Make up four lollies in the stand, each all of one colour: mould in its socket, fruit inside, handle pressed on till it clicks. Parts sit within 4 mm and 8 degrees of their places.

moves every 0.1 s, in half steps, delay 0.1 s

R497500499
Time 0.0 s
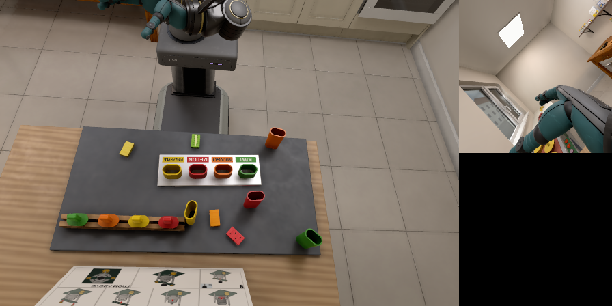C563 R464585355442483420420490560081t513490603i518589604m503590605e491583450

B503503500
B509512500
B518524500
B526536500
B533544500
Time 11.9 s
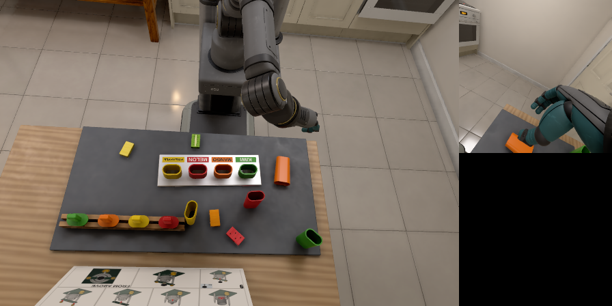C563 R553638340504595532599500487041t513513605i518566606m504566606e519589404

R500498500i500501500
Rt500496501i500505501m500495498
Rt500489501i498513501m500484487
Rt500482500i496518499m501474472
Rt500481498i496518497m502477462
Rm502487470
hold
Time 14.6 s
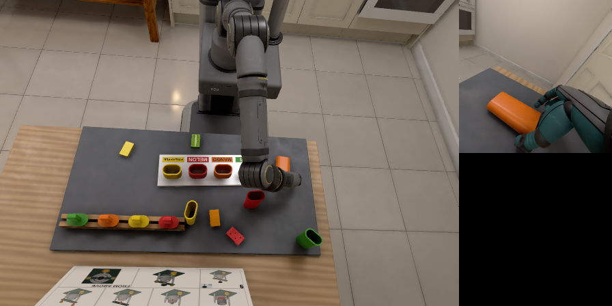C563 R558687324504594533599500487039t513504604i513574605m505537562e521612380

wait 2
R498502501t500501500i500498500
R496504502t500505500i500494500
hold
Ri500494500
Rt500504500i500495500
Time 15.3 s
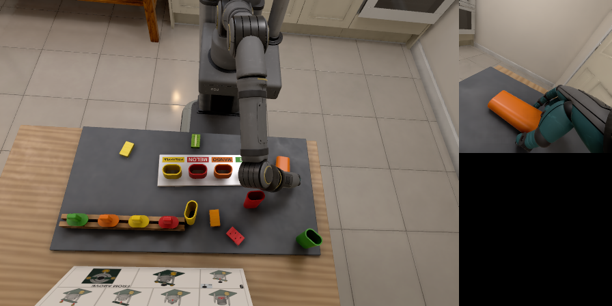C563 R558688324504594532599500487032t513508604i513569605m505537562e521612380

Ri500495500
Rt500504500i500495500
Rt500503500i500497500
Rt501508499i501492499m500500498
R498494501t501514498i502487498m500500497
R498470501500502500500
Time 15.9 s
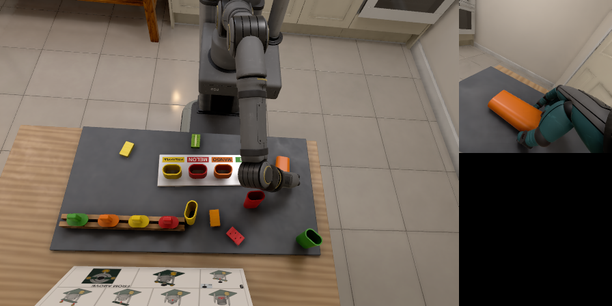C563 R558688324504594532599500487028t513510604i513565605m505537561e521612380

R496438500501510502500t501515498i502485497m500500497
R491404500505526504500m500500497
R485382502508546507500
R478386501512564509500m500500497
R471402502515578510500
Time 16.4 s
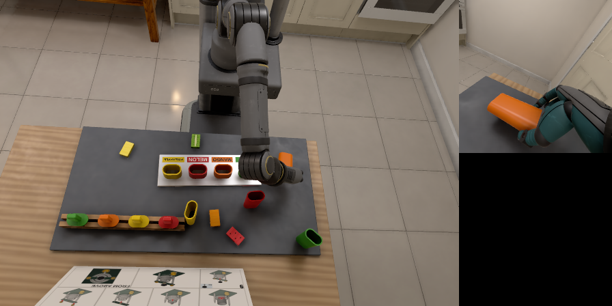C563 R557672324508594534595504469027t513511604i513564605m506537557e520602387

R469426501517586511500
R469446501520588512500i501486498m500500498
R469460501522590511500
R470468503523590512500
R470474503525590512500m500501499
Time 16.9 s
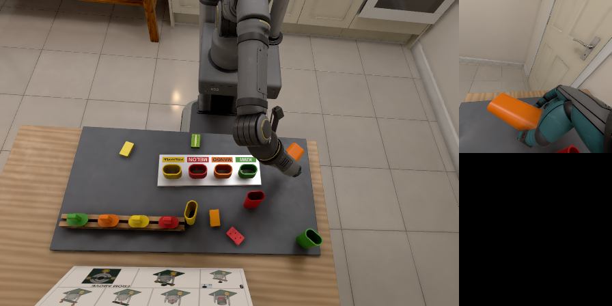C563 R552662325520591537567515428027t513511604i513565605m506537554e521591400

R470478503524590510500
R470482503525590509500t501512499i500488498m500501499
R471484502525590509500t501508500i500492499
R471486502527590508500t501506500i500493499
R471488502529590507500m500500501
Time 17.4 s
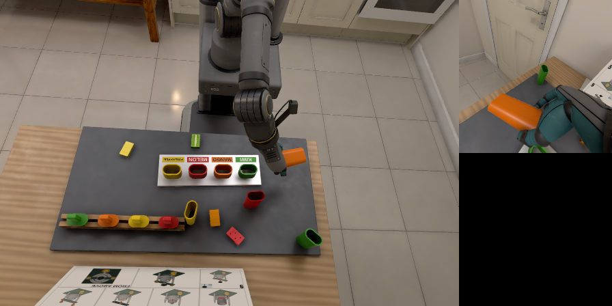C563 R547657325537586535510534407028t513511605i512565605m506538553e523587408

R471490502531590506500t501508499
R472492504531590503500t500510499i501492499
R472492504533588502500t500511499i501490499e520498507
R474492503532588500500t500512498i501488498m500500499
R474494503534588499500t500513498i501487498
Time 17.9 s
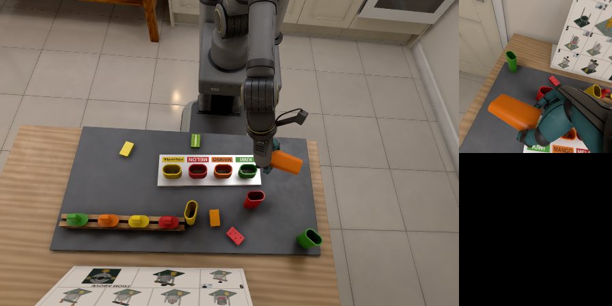C563 R543656326552581527463550422028t513511605i512565605m505538554e525586411

R474494503534588499500t501515498i502486497
R473496506535588497500t500510499i501490498
R473496506536588494500t500506499i501493499
R473496506536588491500t500506500m500500501
R473496506537586489500t500508499i501492499
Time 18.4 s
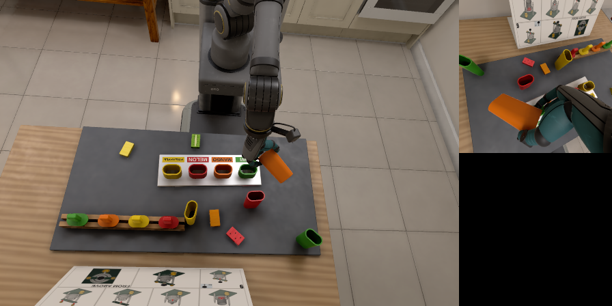C563 R538655326564576511431564466028t513511604i512565605m506538553e528587409

R473496506536586487500t500510499i501490499
R476496506535586485500t500512499i501489499
R476498506536586482500t500513498i502488498m500500499
R476498506537584480500t500514499i502486498
R474498507536584478500t500509499i501490499
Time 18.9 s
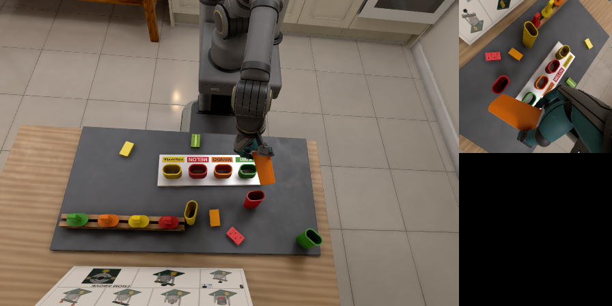C563 R534654326571569489434572522027t513512604i512565605m505538553e528589405

R473498506535582476500t500506499i501493499
R474498507533582473500m500500501
R476500506534582470500
R476500506532582466500t501508500
R476500506531582465500t501509500i501492499
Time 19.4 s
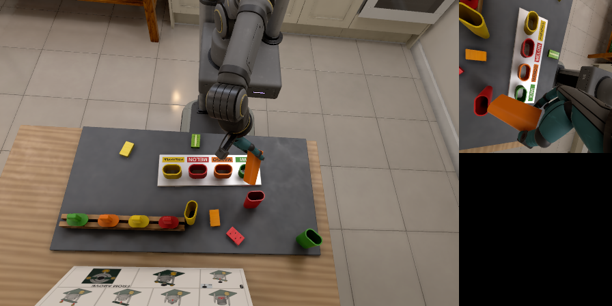C563 R530654327570562465471570565028t512511604i513564605m505538554e525590402

R476500506527582462500t501511499i501490498
R477500508526582460500t501512498i501489498m500500499
R477500508523580460500t501513498i501487498
R476500506521580456500t501514498i501486498
R474502507519578455500e487486526
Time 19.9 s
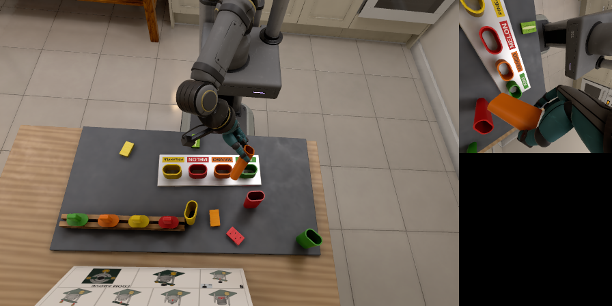C563 R525654327557554438532555577027t513512604i513564605m506538553e521588405

R474504507517578452500
R474506507514578451500
R473506506510578449500
R473508506508578448500t501512499i501488498
R473512506503578448500t500508500i500492499
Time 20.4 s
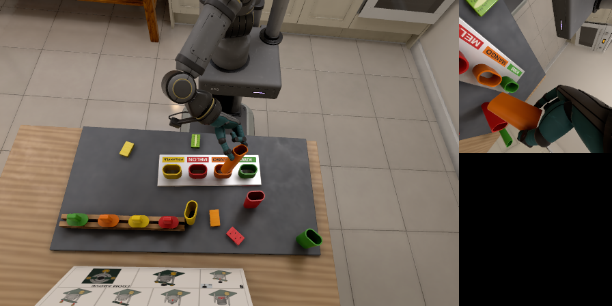C563 R520654328538546420576534555027t513512604i513564605m506538553e518585411

R473518506501574449500t500507500i500493499
R475526505499568453500i500494499m500500501
R480536504497556461500t500509499i501493499
R486542503495542471500t500510499i501491499
R492534502497526481500t500511499i501489499
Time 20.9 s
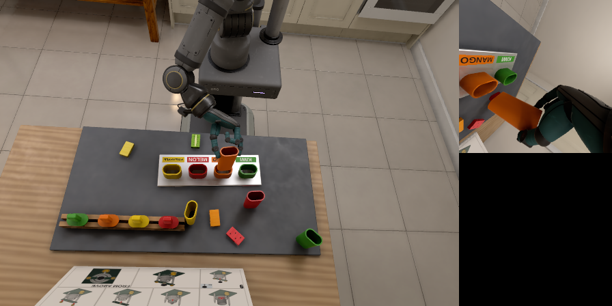C563 R515658328512538408599505515028t513511605i512565605m505538554e517584413

Rt500512498i501488498m500500499
Rt501513498i502487498
hold
hold
Rt500508499i500492498
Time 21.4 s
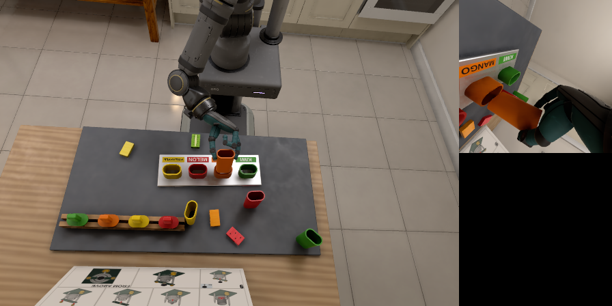C563 R514662329507536407600499507027t513512604i513564605m506538553e517585412

Rt500506500i500494499
R499500498505500502500m500500501
R501500497512500500500i500493499
R500504496516500500500t501509499i501492499
R500510496517500498500t501511499i501490499
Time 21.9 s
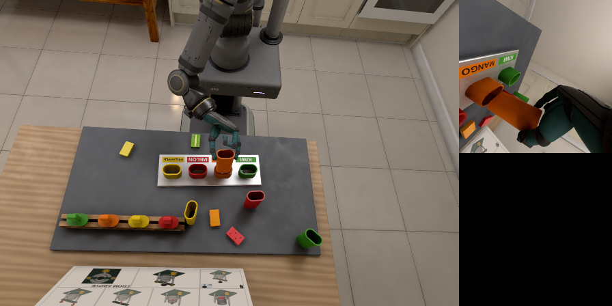C563 R514662328506539408600499507028t513511605i513564605m505538553e517584412

R500522496t501512498i501489498m500500499
R501534497t501513498i501487498
R500540500t500514498i501486497
R500542500
R498538501t500509499i501490499
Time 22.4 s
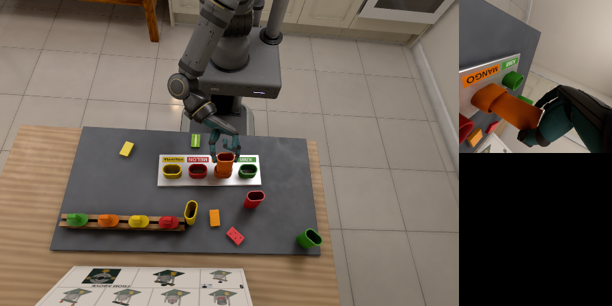C563 R514668328507544411600498507027t513512604i512564605m506538553e517587408

R500532500t500506500i501494500
R499522498m500500501
hold
Rm500500502
hold
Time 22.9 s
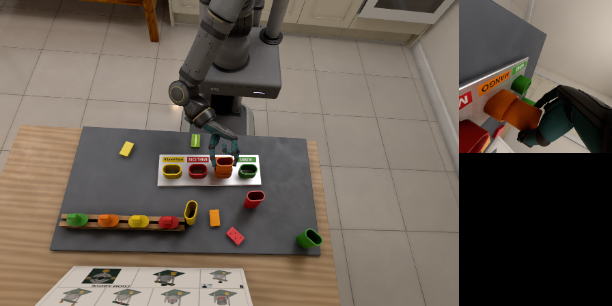C563 R514672328507544411600498507027t512511605i513565606m505538554e518588404

hold
Rt501503500i500496500
R498498501t501500500i500499500m500500499
Rt500499500i500501500
R498492501t500498500i500502500
R500474500t500498500i500502500
R499454498t500497500i500503500
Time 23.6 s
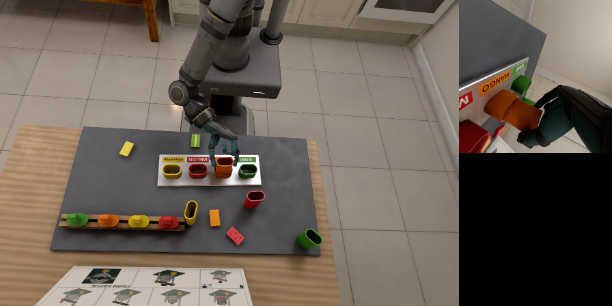C563 R514671328507544411600498507030t512509605i512567606m506538554e518588405

R499434498t500493500i500508500m500499503
R499428498t500495500i500507500m500500505
R499442498t501497500m500500505
Rm500500505
Rm500499504
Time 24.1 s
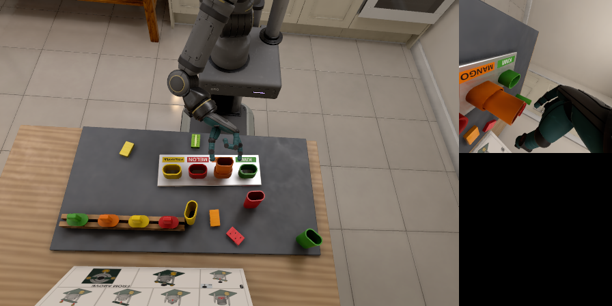C563 R514661328507544411600498507039t512504605i512574606m506537558e516584414

R500494500
hold
hold
hold
Rt500499500i501502500m499500504
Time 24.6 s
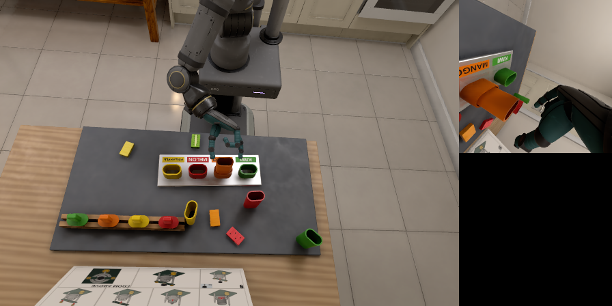C563 R514659328507544411600498507039t513504605i512575606m506536562e516583415

Rt500494500i503507500m499502518
Rt500489500i505509500m499519536
Rt500488498i505509499m500546538
Rt500491498i505508498m501546525
Rt500495499m501532510
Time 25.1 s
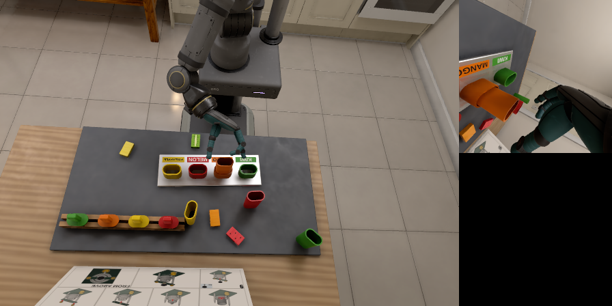C563 R514659328507544411600498507074t513492604i518586605m504572605e516583415

Rm501518500
hold
hold
hold
R497476499500498504500t500503501i500494501m500497500
